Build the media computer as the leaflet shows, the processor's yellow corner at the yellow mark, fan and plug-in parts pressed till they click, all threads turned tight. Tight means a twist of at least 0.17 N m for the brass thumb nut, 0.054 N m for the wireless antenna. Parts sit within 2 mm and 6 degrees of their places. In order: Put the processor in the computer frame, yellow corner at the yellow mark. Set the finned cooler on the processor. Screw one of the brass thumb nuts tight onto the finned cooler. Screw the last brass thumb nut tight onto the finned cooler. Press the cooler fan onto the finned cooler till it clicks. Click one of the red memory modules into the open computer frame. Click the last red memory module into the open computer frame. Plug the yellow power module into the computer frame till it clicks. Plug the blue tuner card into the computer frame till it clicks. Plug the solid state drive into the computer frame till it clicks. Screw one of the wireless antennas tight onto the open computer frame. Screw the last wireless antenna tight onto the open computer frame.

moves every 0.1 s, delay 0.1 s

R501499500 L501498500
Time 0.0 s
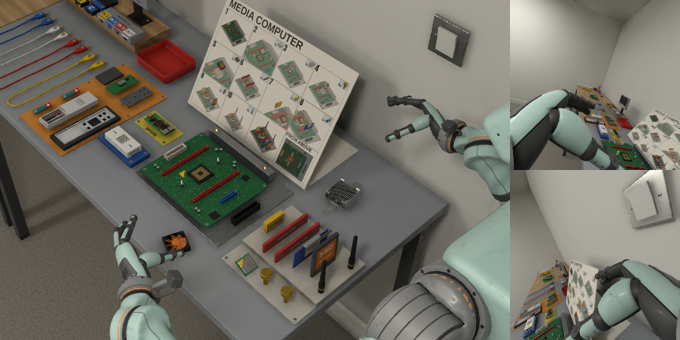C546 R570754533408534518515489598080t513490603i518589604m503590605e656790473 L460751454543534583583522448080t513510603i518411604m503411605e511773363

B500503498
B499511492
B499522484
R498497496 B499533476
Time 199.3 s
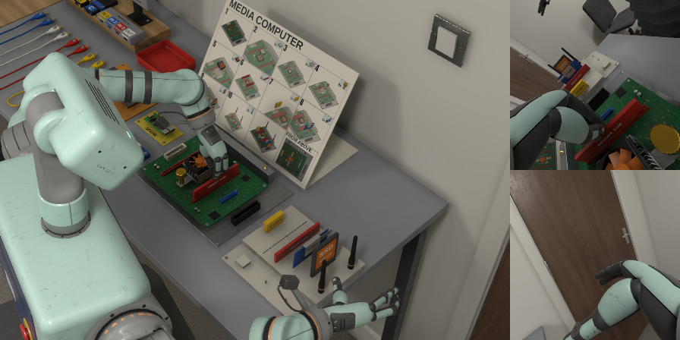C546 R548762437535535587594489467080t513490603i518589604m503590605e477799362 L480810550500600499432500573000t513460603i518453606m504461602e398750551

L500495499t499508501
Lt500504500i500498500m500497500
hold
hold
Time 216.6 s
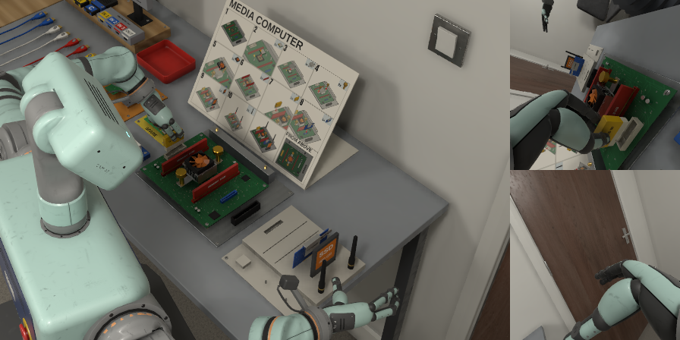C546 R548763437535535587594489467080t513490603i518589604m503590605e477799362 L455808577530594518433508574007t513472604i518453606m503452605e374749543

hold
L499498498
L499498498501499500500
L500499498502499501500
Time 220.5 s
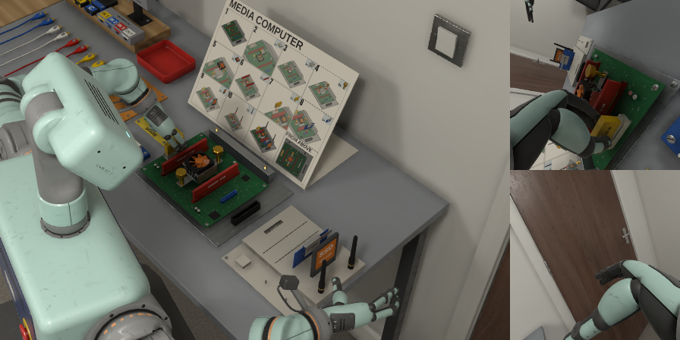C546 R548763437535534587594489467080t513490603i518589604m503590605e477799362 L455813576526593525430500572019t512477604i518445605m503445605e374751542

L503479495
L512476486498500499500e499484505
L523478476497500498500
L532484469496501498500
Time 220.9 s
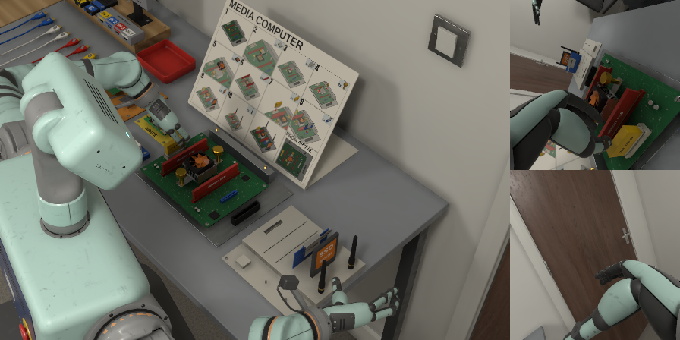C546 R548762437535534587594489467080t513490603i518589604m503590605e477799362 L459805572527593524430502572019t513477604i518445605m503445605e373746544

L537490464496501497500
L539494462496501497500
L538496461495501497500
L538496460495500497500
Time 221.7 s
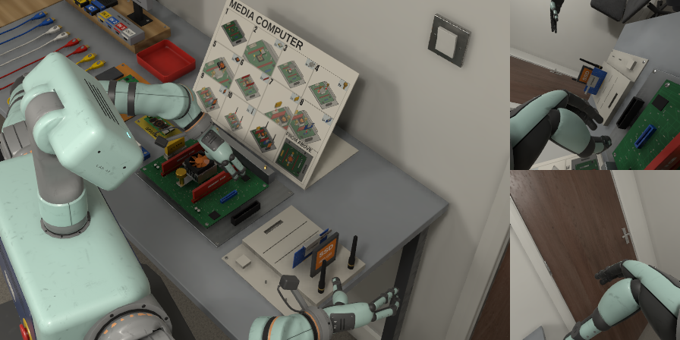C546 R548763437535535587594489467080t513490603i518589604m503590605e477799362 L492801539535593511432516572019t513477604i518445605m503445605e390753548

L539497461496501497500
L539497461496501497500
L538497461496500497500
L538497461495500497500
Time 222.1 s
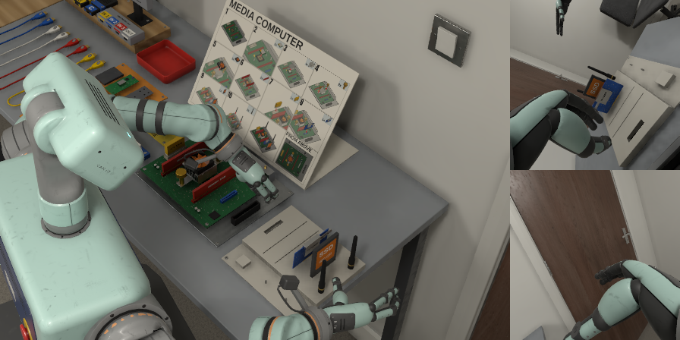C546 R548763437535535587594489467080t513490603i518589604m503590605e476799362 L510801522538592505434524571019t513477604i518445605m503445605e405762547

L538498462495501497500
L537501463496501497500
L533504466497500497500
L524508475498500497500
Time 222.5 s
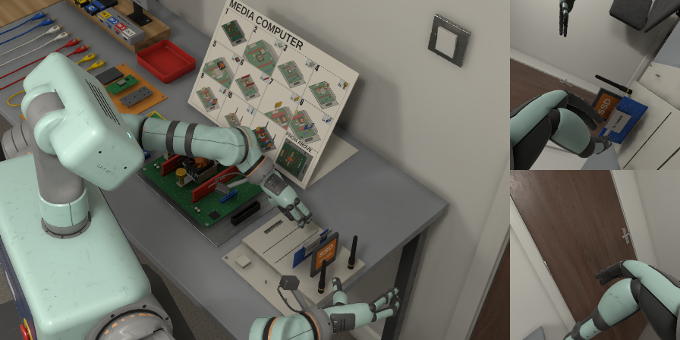C546 R548763437535535587594489467080t513490603i518589604m503590605e476799362 L526801505542591498435531570019t513477604i518445605m503445605e422770541

L514510485498500498500
L506506493
hold
hold
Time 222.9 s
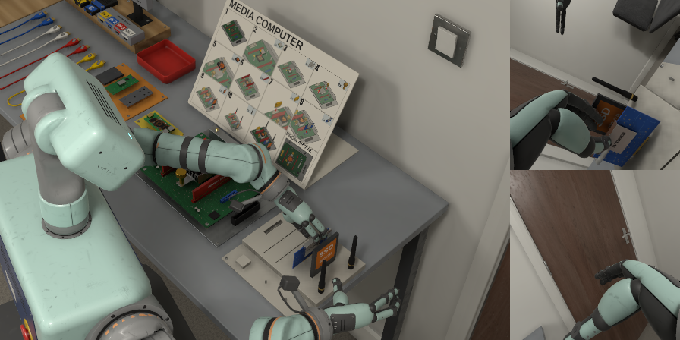C546 R548763437535534587594489467080t513490603i518589604m503590605e476799362 L532805499543590496436534569019t513477604i518445605m503445605e429774536

L499499500
L499500499
L498504499
L498508500500501500500
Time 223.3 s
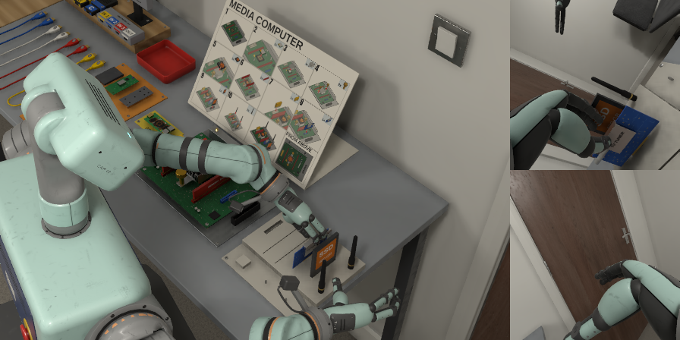C546 R548763437535534587594489467080t513490603i518589604m503590605e476799362 L532805499543590496436534569019t513477604i518445605m503445605e429774536

L498510500
L498509500t500498500i500502500m500502500
L499505500t500496500i500504500m500504500
Lm500504500
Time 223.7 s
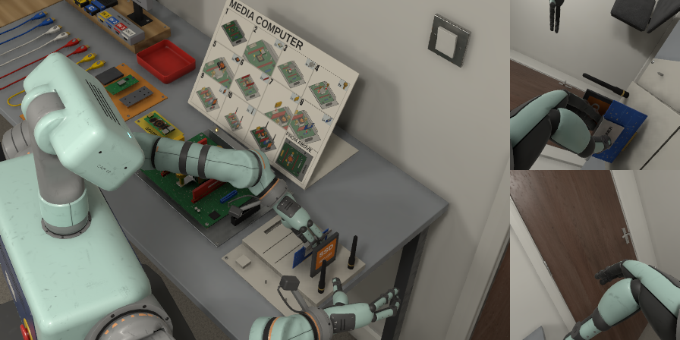C546 R548763437535534587594489467080t513490603i518589604m503590605e476799362 L532809500543590496437534570019t513476604i518445605m503445605e428776535

Lt500497500i500504500m500504500
Lt500497500i500504500m500504500
Lt500497500i500504500m500505500
Lt500501500i500504500m501500500
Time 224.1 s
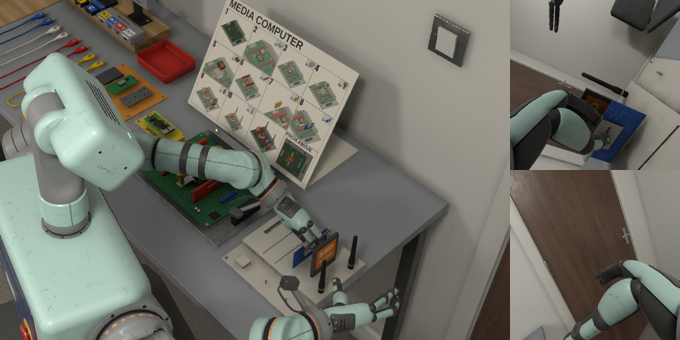C546 R548763437535534587594489467080t513490603i518589604m503590605e476799362 L532810500543590496437534569010t513473604i518450605m503450605e428776535

Li500504500m500499500
Li500505500
Lt500495499i499501499m500502499
Lt501490498i499503498m500504499
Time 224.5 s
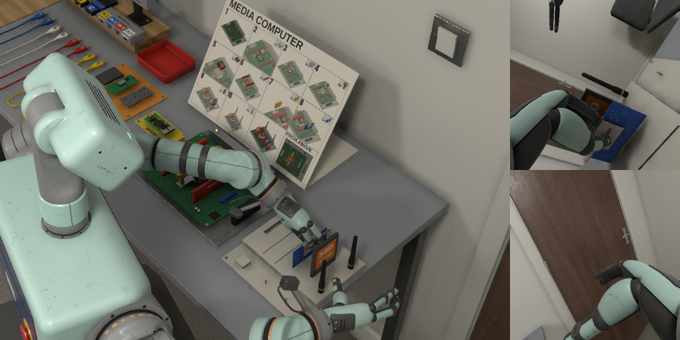C546 R548763437535534587594489467080t513490603i518589604m503590605e476799362 L532810500543590496437534570010t512474604i518454606m503450605e429776535

L499497499t501487496i499504497m500505498
L498490500t501489497i500506498
L496483502
L487482511501500500500e488492510
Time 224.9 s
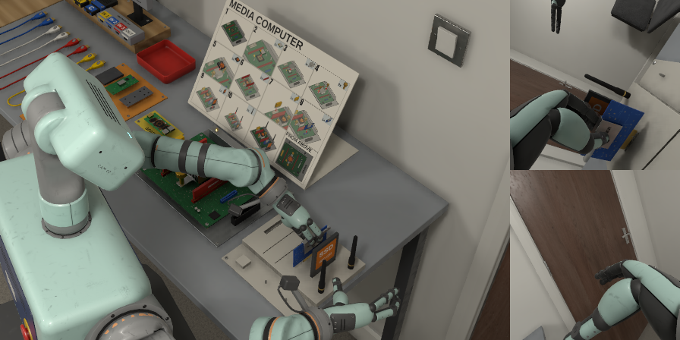C546 R548763437535534587594489467080t513490603i518589604m503590605e476799362 L531808500543590496437534569006t513471604i518453605m503451605e428775535

L475484521502500501500e478488515
L466488530503500503500e469484518
L462491535503500503500
L460494536503500503500
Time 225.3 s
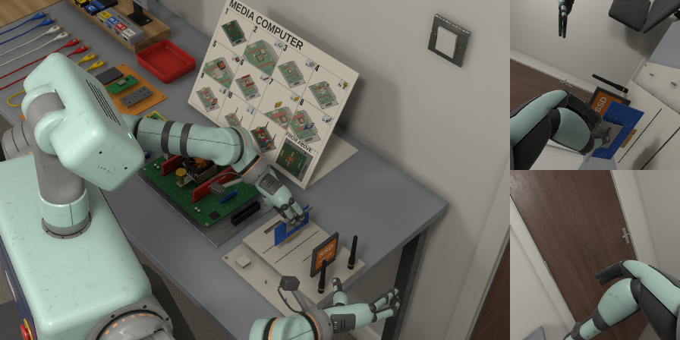C546 R548763437535534587594489467080t513490603i518589604m503590605e476799362 L522802509541591499436530570006t513471604i518453605m503452605e419770542

L460496536503500503500
L460496536503500504500
L461497536503500504500
L462500535503500503500
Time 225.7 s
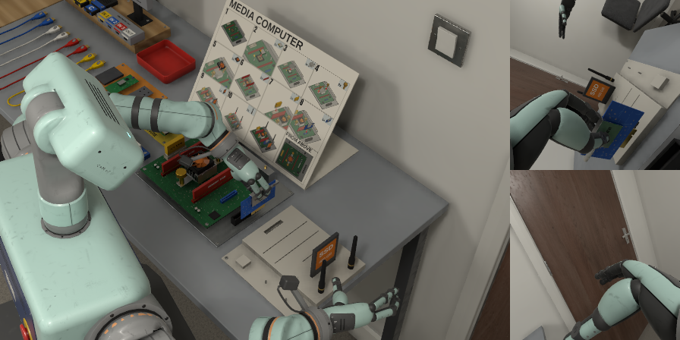C546 R548763437535534587594489467080t513490603i518589604m503590605e476799362 L502800527537593503434524572006t513471604i518453605m503452605e403760548

L464503532503500503500
L473507523503500502500
L484510514
L493506506501500501500
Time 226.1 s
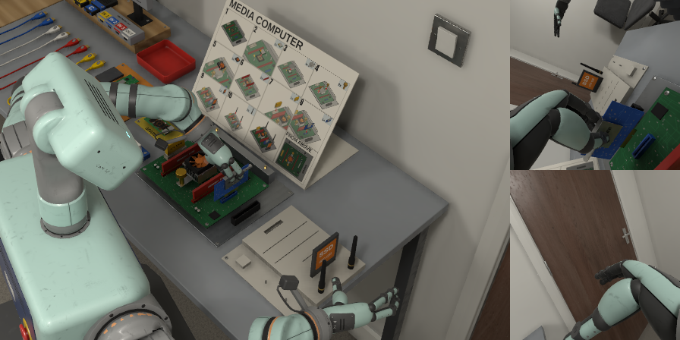C546 R548762437535534587594489467080t513490603i518589604m503590605e477799362 L489803540534594507434519573006t513471604i518453605m503452605e390754548

L498501501
hold
hold
hold
hold
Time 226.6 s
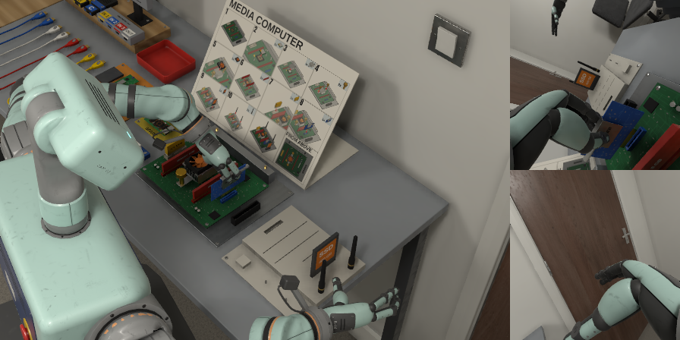C546 R548763437535534587594489467080t513490603i518589604m503590605e477799362 L488805541533594507434518573006t513471604i518453605m503452605e389754548

L500498498
hold
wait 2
L499502499499501498500
L498505499498501496500
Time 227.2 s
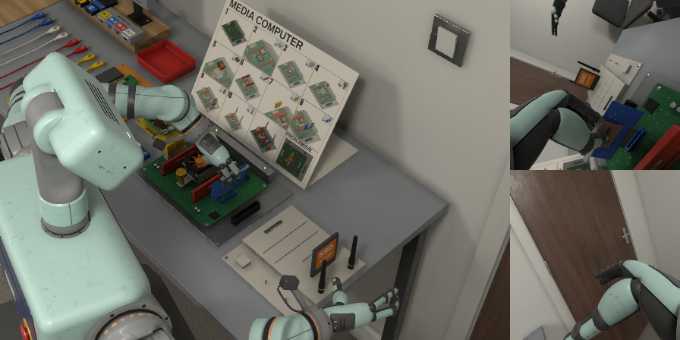C546 R548763437535534587594489467080t513490603i518589604m503590605e477799362 L488804541533594507434518573006t513471604i518453605m503452605e389754548

L498505500498500497500
L499504499
hold
L500500499
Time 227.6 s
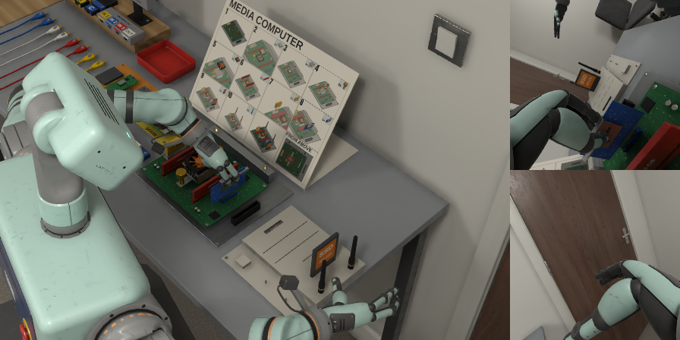C546 R548762437535534587594489467080t513490603i518589604m503590605e477799362 L488807541537593504435522573006t513471604i518453605m503452605e388757546

hold
hold
L499502500t502483494i499511495m501506498
L499504500t503473488i498518491m501510496
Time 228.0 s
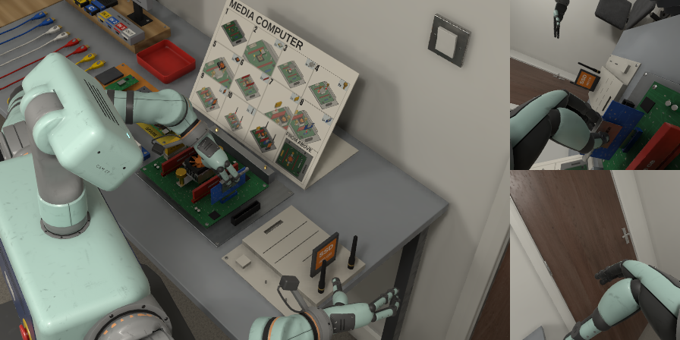C546 R548763437535534587594489467080t513490603i518589604m503590605e477799362 L488807541537593505435522573006t512471604i518453605m503452605e389757546

L499505500t504471486i498519490m501511495
L500506501i498520490m500511495
L500507501
L500508500t504472486
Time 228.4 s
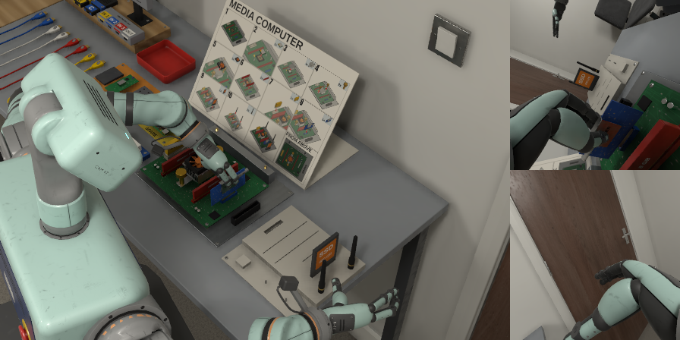C546 R548762437535534587594489467080t513490603i518589604m503590605e477799362 L488809541537593505435522573004t512470604i517454605m504452605e389758545

hold
hold
hold
L500502499
L499499498t504478490i500515493m501509496
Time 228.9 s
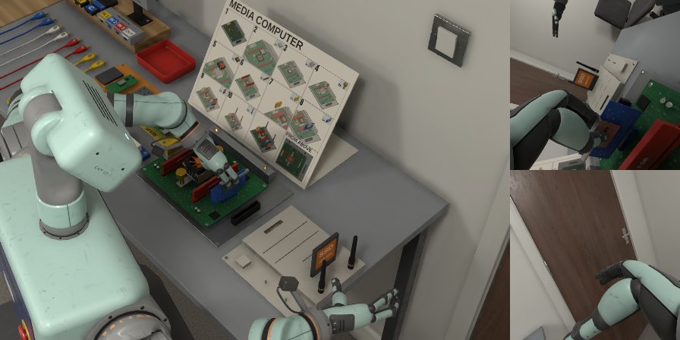C546 R548763437535534587594489467080t513490603i518589604m503590605e477799362 L488809541537593505435522573004t511469604i517453605m503452605e389759545

L499499498t501492498i500505498m500503499
L499499498t500501500i499500500m500499500
Li497499500
Lt500501500i499498500m500498500
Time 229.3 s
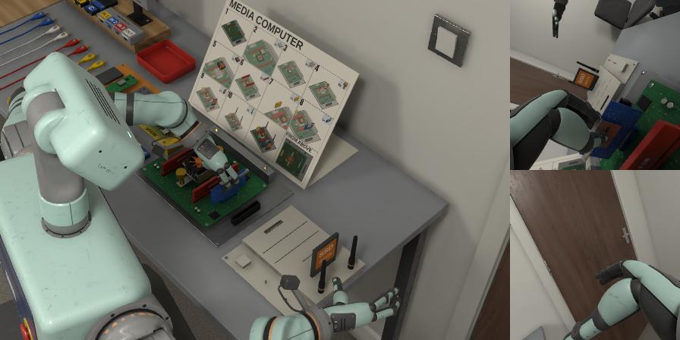C546 R549763437535535587594489467080t513490603i518589604m503590605e477799362 L488809541537593505435522573006t511471604i518452605m503451606e388758545

Lt500502500i499498500m500498500
Lt501504500i499495500m500495500
Lt501505500i500495500
Lt501503500
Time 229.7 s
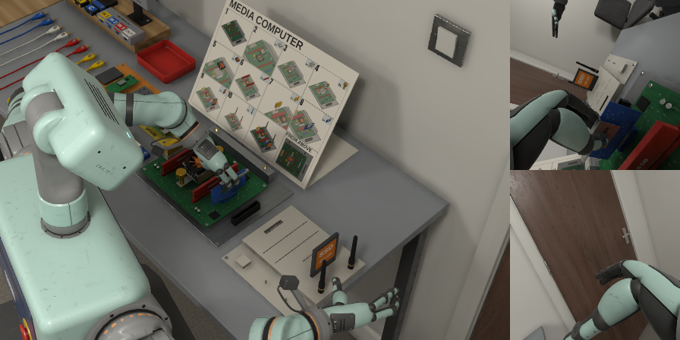C546 R548763437535534587594489467080t513490603i518589604m503590605e477799362 L488809541537593505435522573012t511473604i517449605m503448606e388758545

Li501498500m500499500
hold
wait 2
L500498499
L500496499
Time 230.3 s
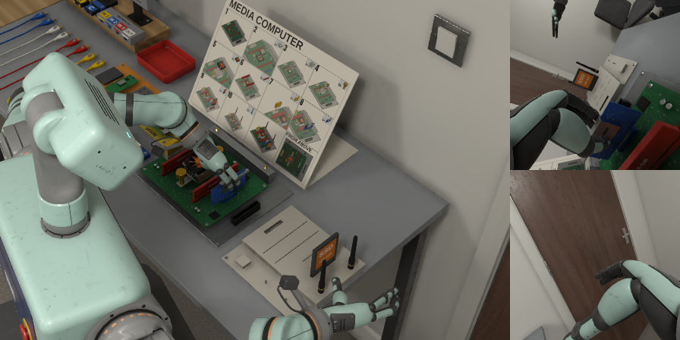C546 R548763437535534587594489467080t513490603i518589604m503590605e477799362 L488809541537593505435522573018t512476604i518445605m503445606e388758545

L500487498
L502476496
L511470489501500500500
L520470480503500500500
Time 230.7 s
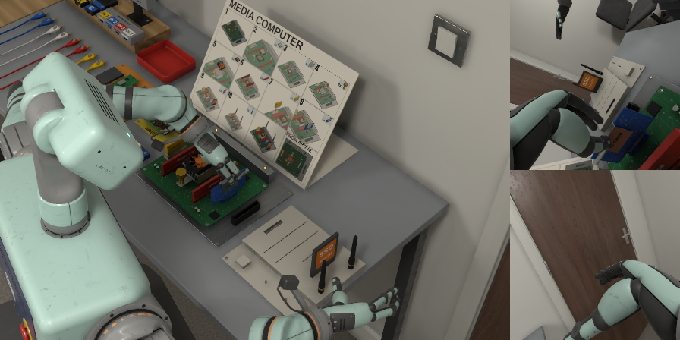C546 R548762437535534587594489467080t513490603i518589604m503590605e477799362 L489802539537593505435522573018t512476604i518445605m503445606e388755547

L529477471504500500500
L536484464504499500500
L539490461504499500500
L539494461504500500500i500499500e545520497
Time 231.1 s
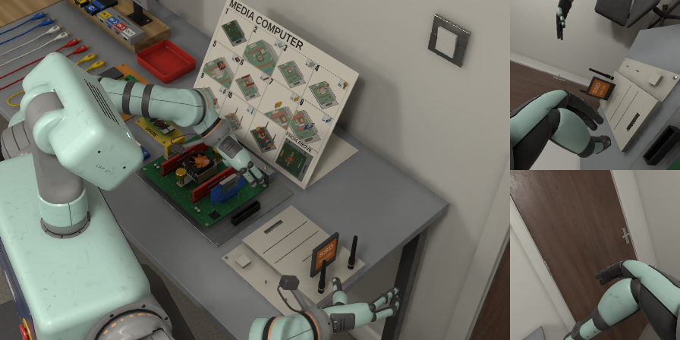C546 R548763437535535587594489467080t513490603i518589604m503590605e477799362 L500794529536593510434518573018t512476604i518445605m503445606e399752551

L538496461504500500500
L538497461504499500500
L539497461504499500500
L538498461504500500500m500499500
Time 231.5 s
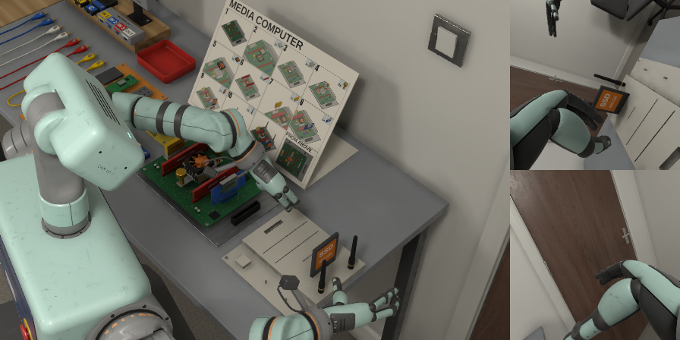C546 R548763437535535587594489467080t513490603i518589604m503590605e477799362 L520793510535592517433512573019t512476604i518445605m503445606e420761548

L537500462504500500500
L534503466504499500500
L524508475503499500500
L514511485502500500500e515511483
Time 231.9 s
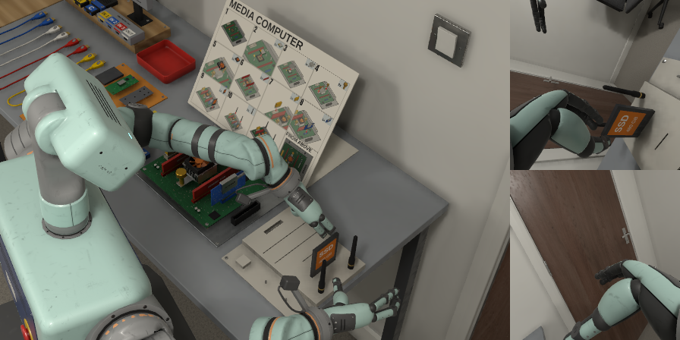C546 R549763437535534587594489467080t513490603i518589604m503590605e477799362 L536794494535591523433507574019t512476604i518444605m503444606e441765539

L505507493
hold
hold
L499499500
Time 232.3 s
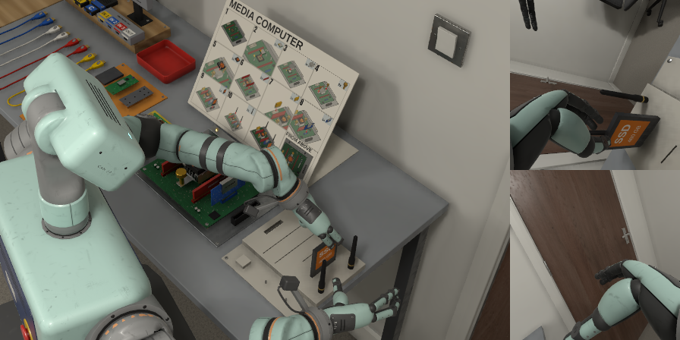C546 R548763437535534587594489467080t513490603i518589604m503590605e476799362 L538797492535591524433506574019t512476604i518444605m503444606e445768534

hold
hold
L499499500
L499499501
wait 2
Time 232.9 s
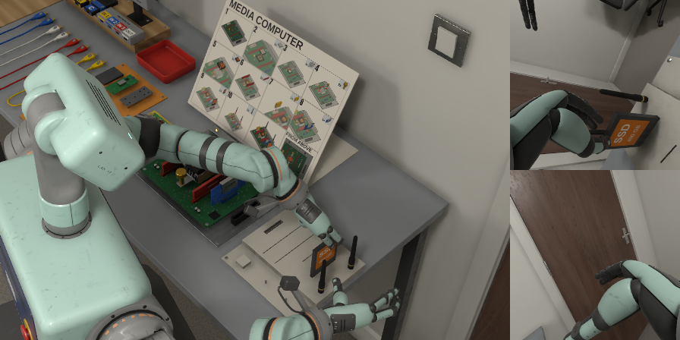C546 R548763437535534587594489467080t513490603i518589604m503590605e476799362 L538797492535591524433507574019t512476604i518444605m503444606e445768534

hold
L499509500500500499500
L499519500
L499521500
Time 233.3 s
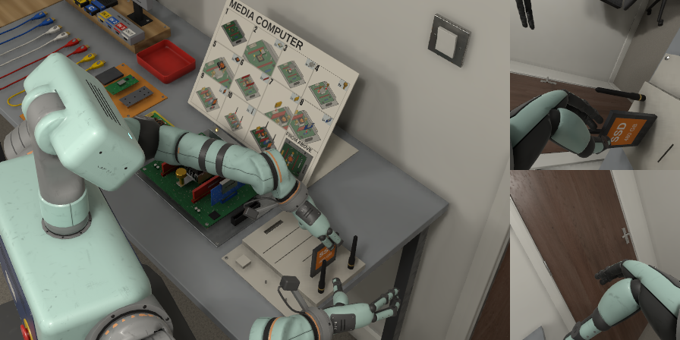C546 R548763437535534587594489467080t513490603i518589604m503590605e476799362 L538800492536590524433507574019t512476604i518444605m503444606e444769534

L500518500t501498501i500503500m500504500
L499511499t501496501i500505500m500506500
L499503499t501496500i500506500m500506500
Lt500494500i500506500m500506500
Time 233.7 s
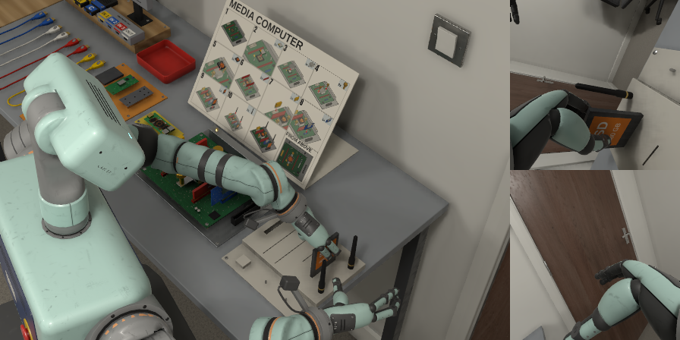C546 R548763437535534587594489467080t513490603i518589604m503590605e476799362 L538807492536590524433507574013t513474605i518448606m503448606e443772532

Lt500494500i500506500m500506500
Lt500495500i500506500m500506500
Lt500499499i500506499m500501499
Lt501495498i500503498m500502498
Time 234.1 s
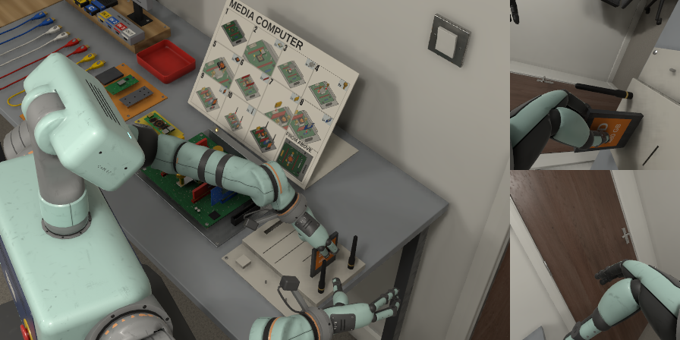C546 R548763437535534587594489467080t513490603i518589604m503590605e476799362 L538807492536590524433507574004t513470605i518453606m503453606e443772532

Lt501490497i499504498m500503498
Lt501487495i499506497m500504498
Lt501488496
L499496500m501505498
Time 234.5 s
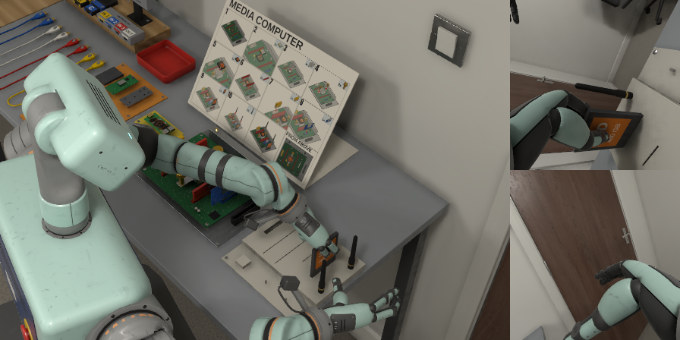C546 R549763437535534587594489467080t513490603i518589604m503590605e476799362 L538807492536590524433507574003t513469604i517454605m503453605e443772532

L499489500
L497482501
L489481508
L480483517
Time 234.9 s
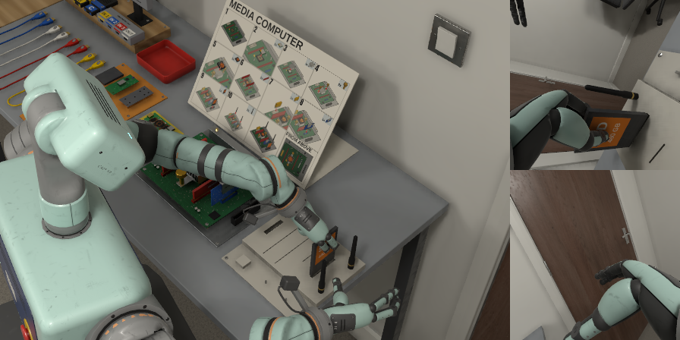C546 R549763437535534587594489467080t513490603i518589604m503590605e476799362 L537802493536590524433507574002t513469604i517454605m504454605e443771533

L470486526
L463489532
L460493535
L460494536
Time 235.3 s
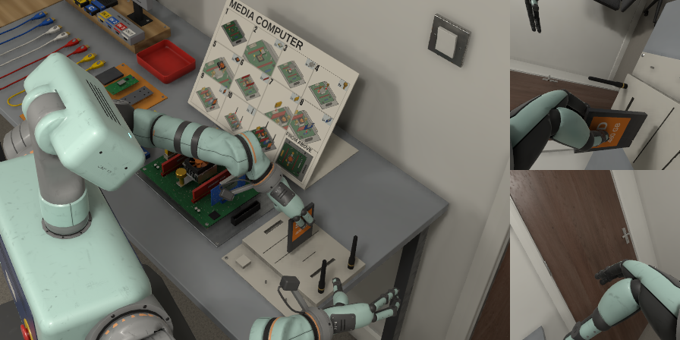C546 R548763437535534587594489467080t513490603i518589604m503590605e476799362 L526798503536590524433507574002t513469604i517454605m504454605e431766542

L460496535e453482515
L461497534
L462499533
L465503531
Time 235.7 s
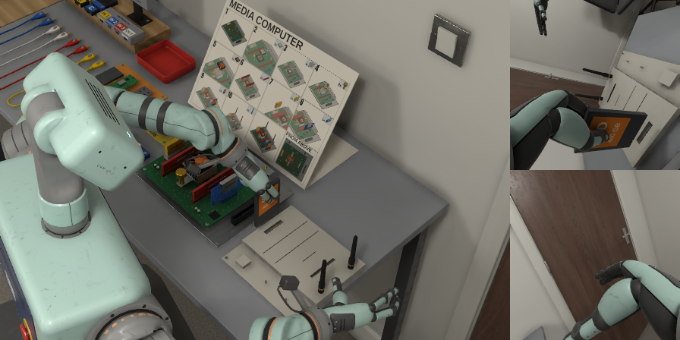C546 R548763437535534587594489467080t513490603i518589604m503590605e476799362 L509796519536590524433508574002t513469604i517454605m504454605e410757550

L474507522
L485509513
L493506506
hold
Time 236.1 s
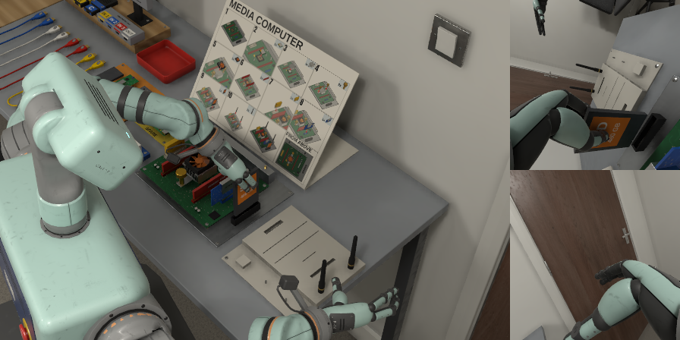C546 R548762437535534587594489467080t513490603i518589604m503590605e477799362 L498800530536590524433507574002t513469604i517454605m504454605e398750551

hold
hold
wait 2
L500498498
hold
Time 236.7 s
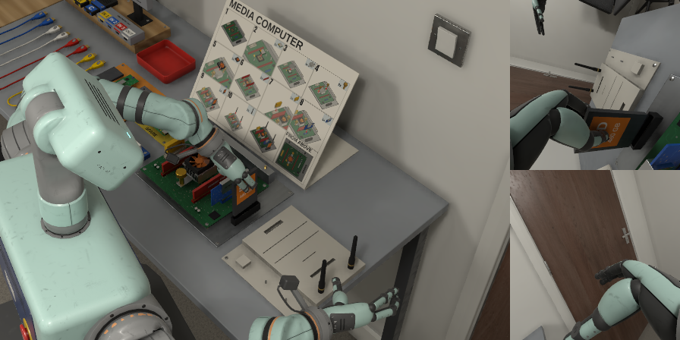C546 R548763437535534587594489467080t513490603i518589604m503590605e477799362 L497800530536590524433507574002t513469604i517454605m504454605e397750551

hold
hold
L500500499501501500500
L500502499501502500500
L500503499501502500500
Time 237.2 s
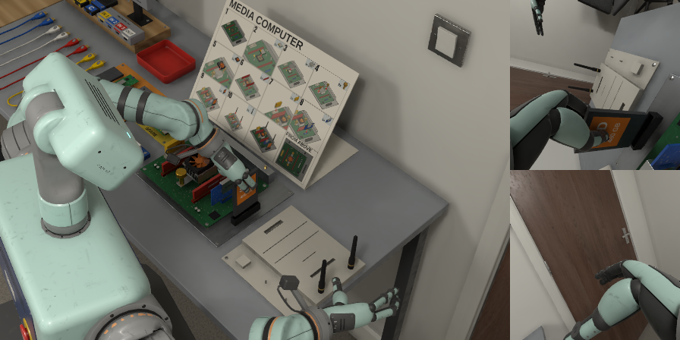C546 R548763437535534587594489467080t513490603i518589604m503590605e477799362 L498800530536590524433507574002t513469604i517454605m504454605e397750551

L501503499502502501500
L500504499
L500504499501501500500
L499504499
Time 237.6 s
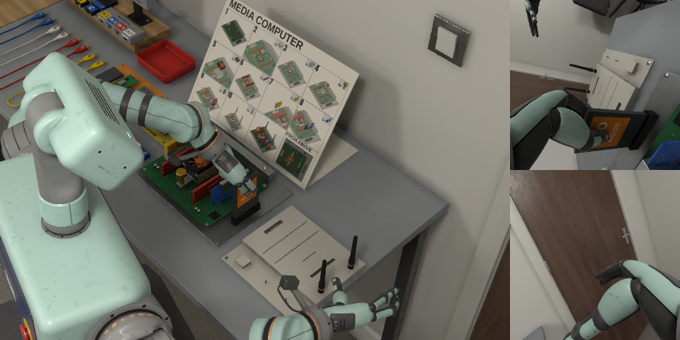C546 R548763437535534587594489467080t513490603i518589604m503590605e477799362 L498803530536590525435505576002t513469604i517454605m504454605e398751551

L499504499
L500504499
L500504499
L499502499
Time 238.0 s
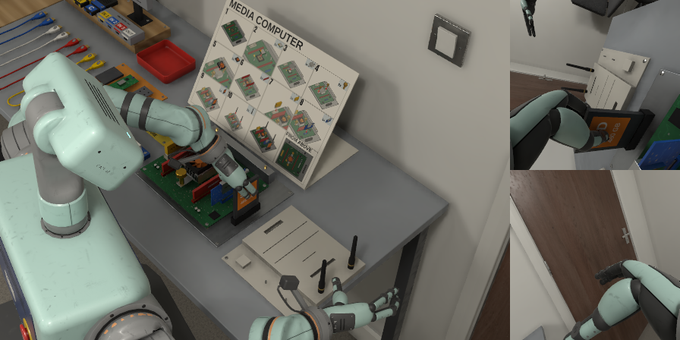C546 R548763437535534587594489467080t513490603i518589604m503590605e476799362 L498805530536590525436505577002t513469604i517454605m504454605e399753551

L499500499
hold
hold
L499500499t500486495i500509497
L499502499t502477490i499514493m500508496
